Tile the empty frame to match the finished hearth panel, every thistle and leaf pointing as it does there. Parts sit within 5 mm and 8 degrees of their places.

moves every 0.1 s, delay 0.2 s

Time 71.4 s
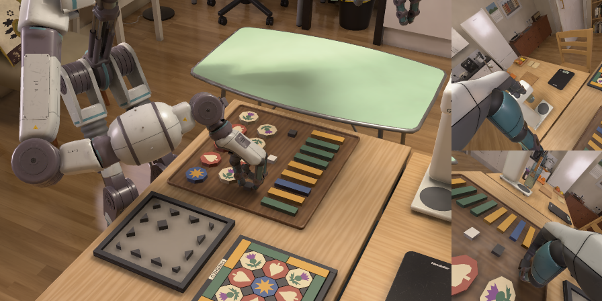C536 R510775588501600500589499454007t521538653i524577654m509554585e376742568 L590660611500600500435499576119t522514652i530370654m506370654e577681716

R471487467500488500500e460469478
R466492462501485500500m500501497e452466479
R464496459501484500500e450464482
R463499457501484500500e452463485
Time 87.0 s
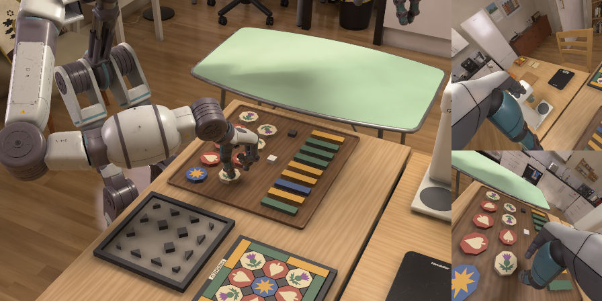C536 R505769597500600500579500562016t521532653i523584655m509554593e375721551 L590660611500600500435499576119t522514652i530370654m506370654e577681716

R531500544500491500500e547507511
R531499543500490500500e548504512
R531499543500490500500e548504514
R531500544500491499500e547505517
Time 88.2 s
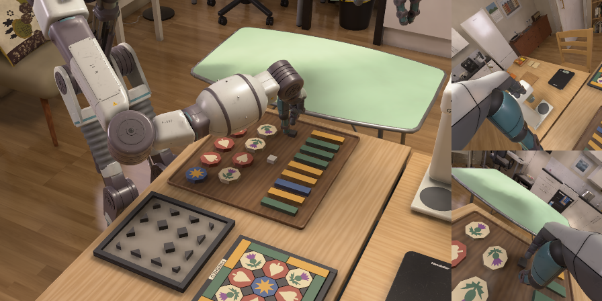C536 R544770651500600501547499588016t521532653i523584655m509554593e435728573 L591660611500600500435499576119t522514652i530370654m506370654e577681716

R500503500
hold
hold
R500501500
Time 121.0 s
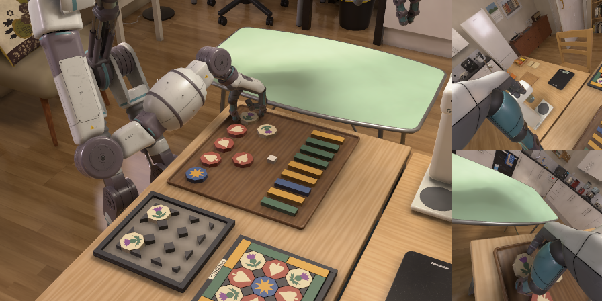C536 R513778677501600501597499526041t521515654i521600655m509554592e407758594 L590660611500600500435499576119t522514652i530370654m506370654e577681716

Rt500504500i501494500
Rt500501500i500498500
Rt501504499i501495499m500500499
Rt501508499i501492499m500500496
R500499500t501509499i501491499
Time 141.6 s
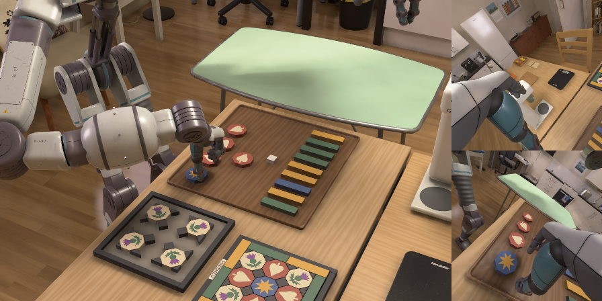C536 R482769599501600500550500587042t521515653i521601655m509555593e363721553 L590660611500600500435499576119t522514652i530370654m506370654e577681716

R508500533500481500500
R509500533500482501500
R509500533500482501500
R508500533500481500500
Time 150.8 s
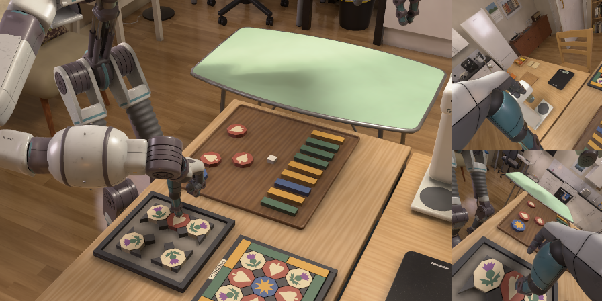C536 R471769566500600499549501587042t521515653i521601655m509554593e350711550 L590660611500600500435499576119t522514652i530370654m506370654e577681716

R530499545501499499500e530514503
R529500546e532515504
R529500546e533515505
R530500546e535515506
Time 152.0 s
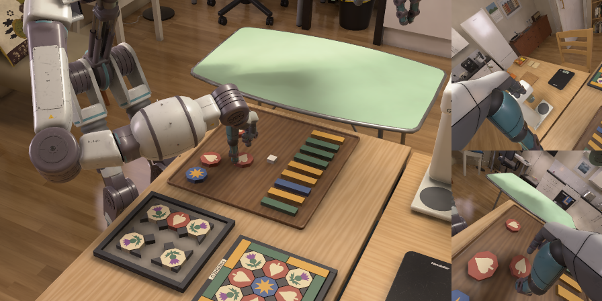C536 R506770619500600500547500588042t521515654i521601655m509554593e392728557 L591660611500600500435499576119t522514652i530370654m506370654e577681716

hold
hold
hold
R500506500500499500500
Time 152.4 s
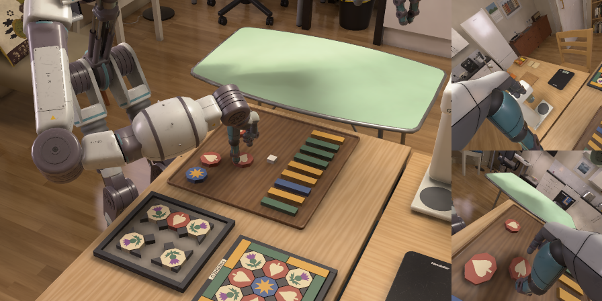C536 R507772621501600500547500588042t521515654i521601655m509554593e393730558 L590660611500600500435500576119t522514652i530370654m506370654e577681716

R500512500
R500515501
R500513500500499500500
R499508500
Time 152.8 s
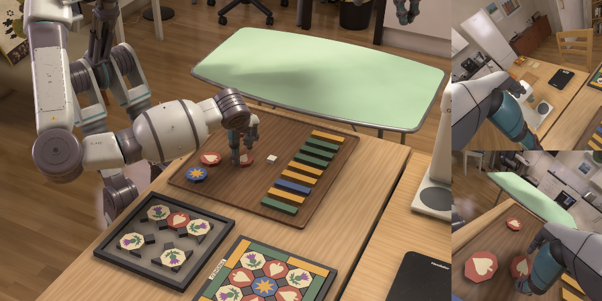C536 R507775621501600500546500589042t521515654i521601655m509554593e393730559 L590660611500600500435499576119t522514652i530370654m506370654e577681716

hold
R500501500
hold
Rt500502500i500498500
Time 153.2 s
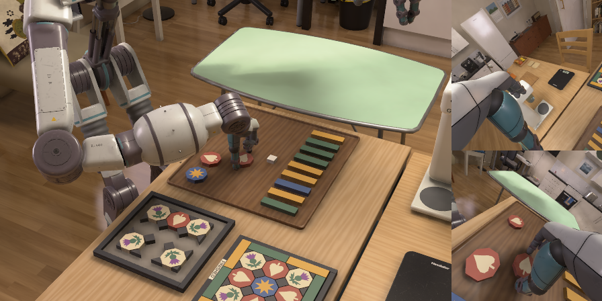C536 R507778621501600500546500589042t521515654i521601655m509554593e392732560 L590660611500600500435500576119t522514652i530370654m506370654e577681716

Rt500505500i500495500
hold
Rt500504500i500495500
Rt500504500i501495500
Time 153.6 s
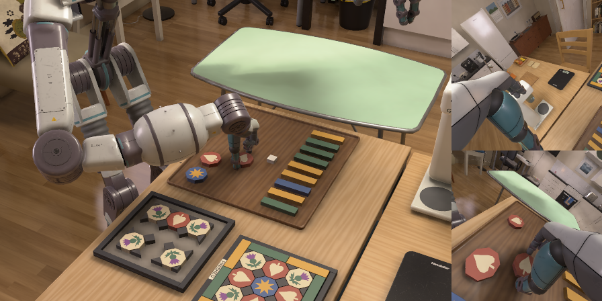C536 R507778621501600500546500589038t521518654i521598655m509554593e392732560 L590660611500600500435499576119t522514652i530370654m506370654e577681716

Rt500500499i500499500
Rt500503499i500496499m500500499
Rt501507499i501493499m500499496
R500499500t501509499i501491499
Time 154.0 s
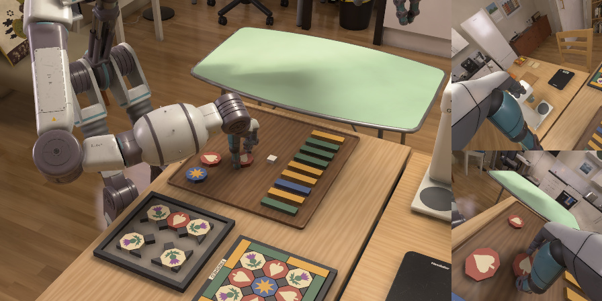C536 R507778621501600500546500589036t521519653i521595655m509554593e392732560 L590660611500600500435499576119t522514652i530370654m506370654e577681716

R500497500m500500496
R500494500t501510499i501491499m500500496
R498489498500502500500m500500496e499493494
R495484495500504500500m500500496
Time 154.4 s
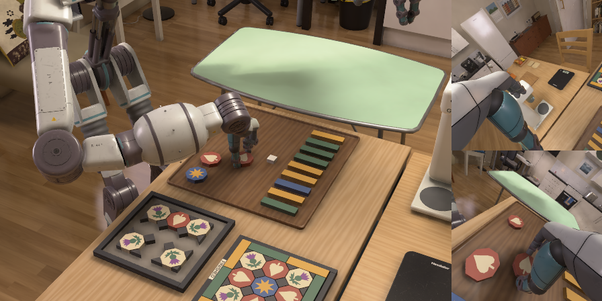C536 R507777621501600500546500589034t522520653i521594654m509554588e392732560 L590660611500600500435499576119t522514652i530370654m506370654e577681716

R488482486500509500500
R481484477500514500500t500510499m500500496
R476489472501517500500
R475493471501518500500m500501497
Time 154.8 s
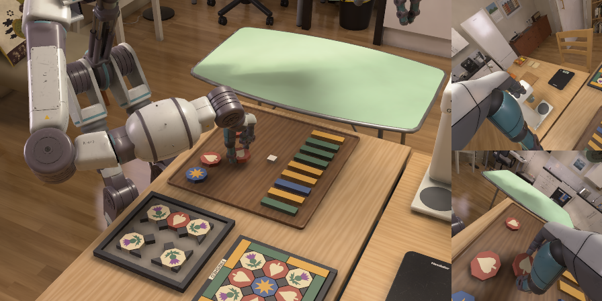C536 R503771617501600500554500584033t522520653i521594654m509554584e389729557 L591660611499600500435499576119t522514652i530370654m506370654e577681716

R474497471500518500500
R475499471500518500500
R475500471500518500500m500501498
R475500471500518500500
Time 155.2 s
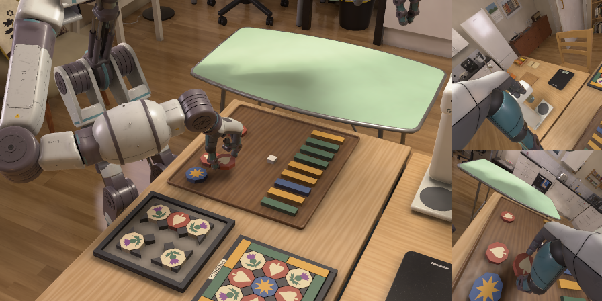C536 R492768605501600500574499567034t521520653i521594654m509555580e370725554 L590660611500600500435500576119t522514652i530370654m506370654e577681716

R475500471500518500500
R475500470499518500500
R475500471499518501500
R475500471500518500500e462483504
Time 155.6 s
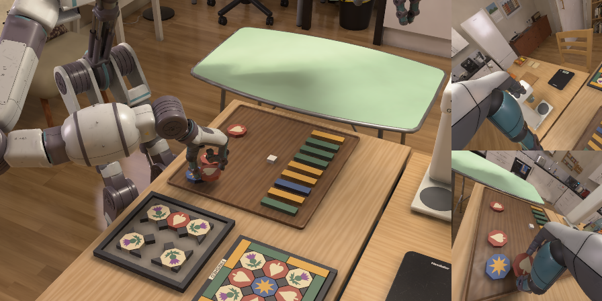C536 R482768592501600501590499544034t521520653i521594654m509556578e351721555 L590660611500600500435500576119t522514652i530370654m506370654e577681716

R475500471500518500500e463481504
R474500471500518500500
R475500471500518500500
R475500471499518500500
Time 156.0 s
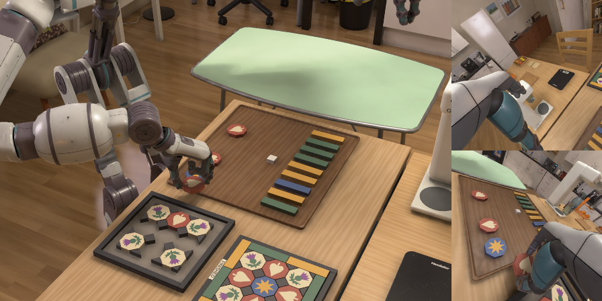C536 R471768580501600501598499519034t521520653i521594654m509556578e334714557 L590660611500600500435500576119t522514652i530370654m506370654e577681716

R475500471499519500500
R475500471500519500500
R475500471500518500500
R475500471499518500500
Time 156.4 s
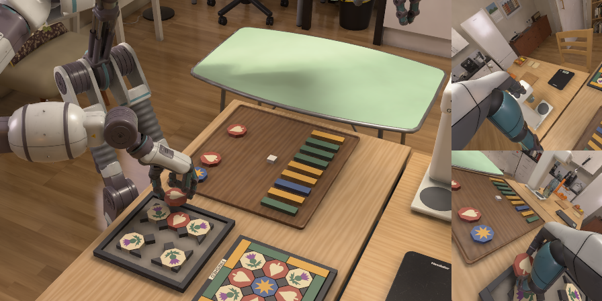C536 R461768569501600500600499495034t521520653i521594654m509556578e321707560 L590660611500600500435500576119t522514652i530370654m506370654e577681716

R475501471499518501500
R476502472500517501500
R479504476500515500500
R483505481499512500500
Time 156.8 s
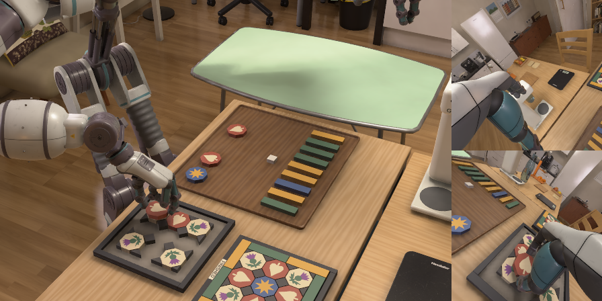C536 R450768556501600500595499468034t521520653i521594654m509556578e311700564 L590660611500600500435500576119t522514652i530370654m506370654e577681716

R490506489499507500500
R497506496
hold
hold
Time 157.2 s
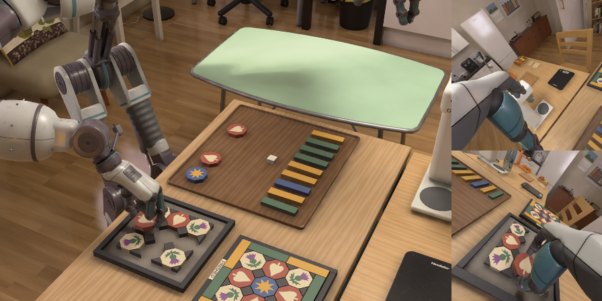C536 R443770548501600500588499452034t521520653i521594654m509556578e306696566 L590660611500600500435500576119t522514652i530370654m506370654e577681716

hold
R500500501
hold
R499501501
R498502501500500501500
R499503501
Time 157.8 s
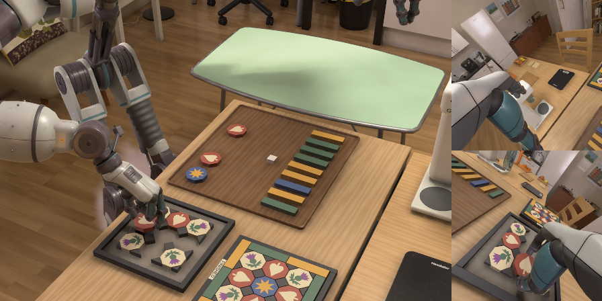C536 R443771548501600500588499452034t521520653i521594654m509556578e306696566 L590660611500600500435499576119t522514652i530370654m506370654e577681716

R500504501
R500507500
R500509500
R500508500
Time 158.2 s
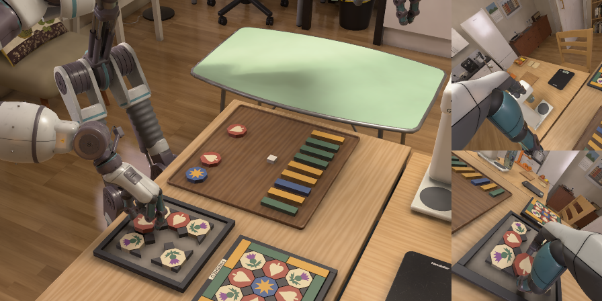C536 R443773548500600500588500452034t521520653i521594654m509556578e306697566 L590660611500600500435499576119t522514652i530370654m506370654e577681716

R499507500
Rt502510499
R500501500
hold
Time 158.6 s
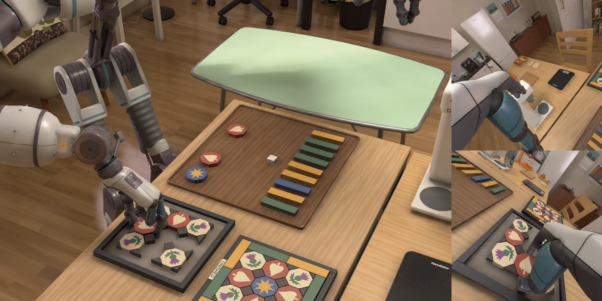C536 R443776548500600500588500452034t521520653i521594654m509556578e306699566 L590660611500600500435499576119t522514652i530370654m506370654e577681716

hold
R500500500499499500500
hold
hold
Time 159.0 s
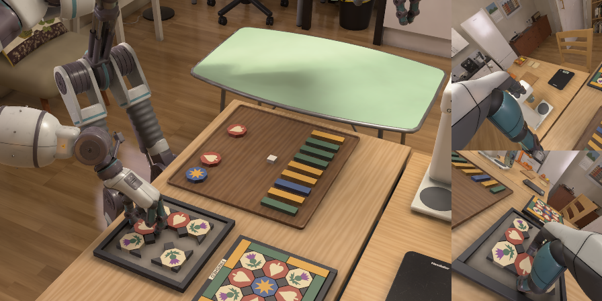C536 R443777548500600500588500452034t522520653i521594654m509556578e306699566 L590660611500600500435499576119t522514652i530370654m506370654e577681716

Rt501507499i501493499
Rt500502500i500498500
Rt500499500i500501500
hold
R501500500t500499500i500501500
Rt500499500
Rt500497500i500503500
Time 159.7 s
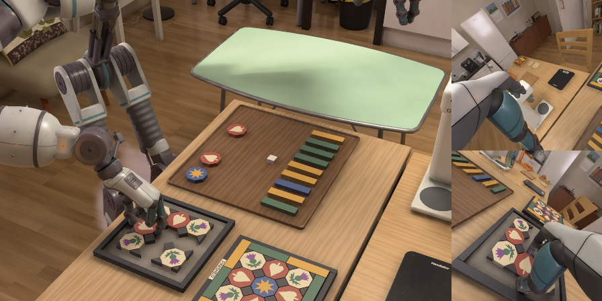C536 R443777548500600499588499452037t522518653i521596654m509556578e306699567 L590660611500600500435499576119t522514652i530370654m506370654e577681716

Rt500496500i500504500
Rt500497500m500499503
Rt500499500i500502500m500499508
Rm500498509
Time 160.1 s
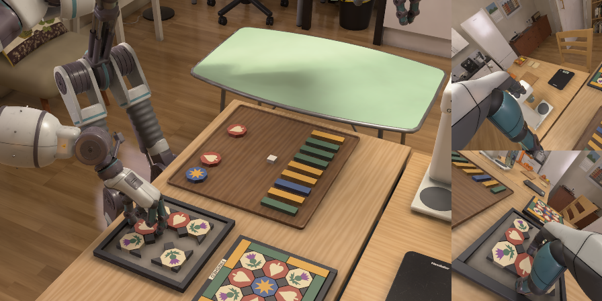C536 R443777548500600499588500452042t522515653i521599654m509556578e307699566 L590660611500600500435499576119t522514652i530370654m506370654e577681716

Ri500501500m500499509
Rm500500506
Rm500501504
hold
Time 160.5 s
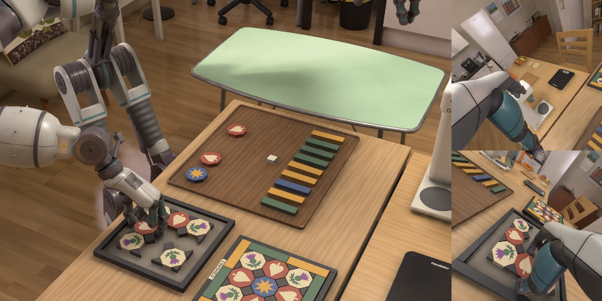C536 R443777548500600499588500452042t522515653i521600654m509553589e307699566 L590660611500600500435499576119t522514652i530370654m506370654e577681716

R500499500m500500501
R500497500
R500494500m500500501
R502489503501499500500
R505486509501498500500e502494496
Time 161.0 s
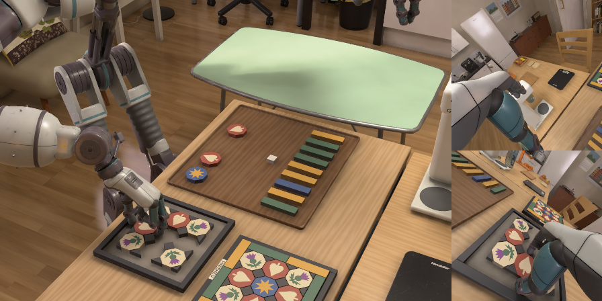C536 R443776548500600499588499452042t522515653i521601654m509554592e306699566 L590660611500600500435499576119t522514652i530370654m506370654e577681716

R512487524500496500500
R520490538500493500500
R525495546500491500500
R527498547500491500500
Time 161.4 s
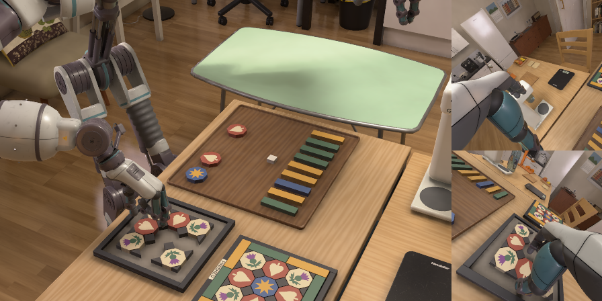C536 R445771553500600500589499455042t522515653i521601654m509554593e308698565 L590660611500600500435500576119t522514652i530370654m506370654e577681716

R527499548500491500500
R526500548501490500500e529531499
R526500548501490500500e531530499
R526500548500491500500e533532501
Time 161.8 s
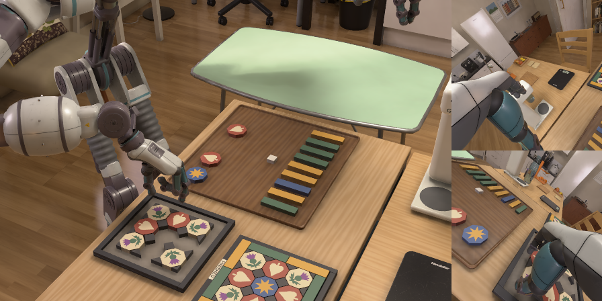C536 R456769573500600499595499467042t522515653i521601654m509554593e317711565 L590660611500600500435499576119t522514652i530370654m506370654e577681716

R526500548500491500500e536533503
R526500548500491500500e538532504
R526499548500491500500
R526500548501490500500
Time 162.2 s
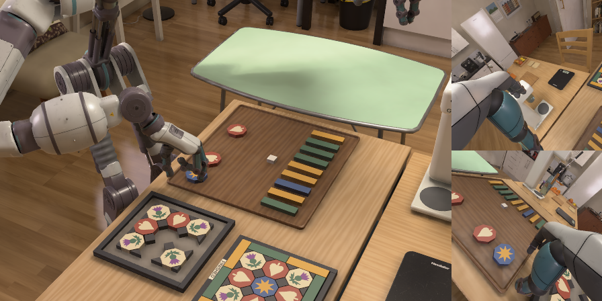C536 R468770593500600500598500481042t522515653i521601654m509554593e331725565 L590660611500600500435499576119t522514652i530370654m506370654e577681716

R525501548501490500500
R526500547500491500500
R526499548500491500500
R526499548501491500500e547521512
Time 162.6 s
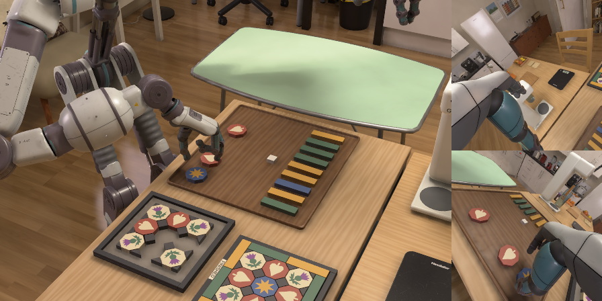C536 R479770614500600500600500495042t522515653i521601654m509554593e349738569 L590660611500600500435499576119t522514652i530370654m506370654e577681716

R526500548501491499500e546518512
R526500547500491499500t499500500
R525501547500490500500
R525500546500491500500
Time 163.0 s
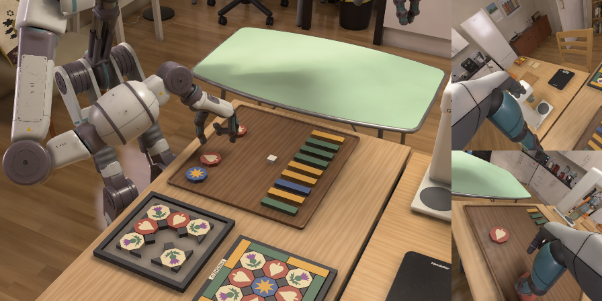C536 R490769634500600500600500508042t522515653i521601654m509554593e370748574 L590660611500600500435499576119t522514652i530370654m506370654e577681716

R522501541501492500500
R517503533501494500500
R510504518500496499500
R503505507
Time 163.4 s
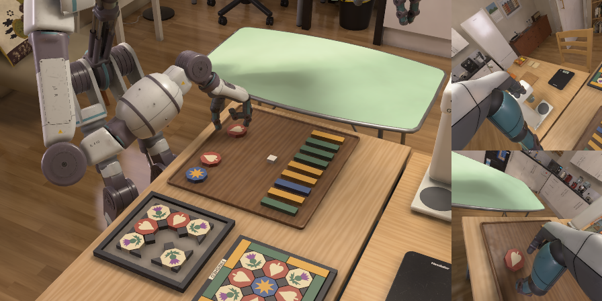C536 R501770654500600500598500521042t521515653i521601654m509554593e389754582 L590660611500600500435499576119t522514652i530370654m506370654e577681716

R500503500
R499502500501500500500
hold
hold
